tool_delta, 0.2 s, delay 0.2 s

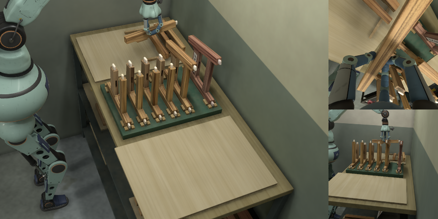R 16 1095 1538, 9 99 -6, 51 -10 -85, 16, tips 0 -26 147, 6 9 142, -6 9 142. Base. Camera 1315, 5 72 69, 100 -7 0

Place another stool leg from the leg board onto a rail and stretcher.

R467590459493504582497t500537478i494475488m506474487 B500500500
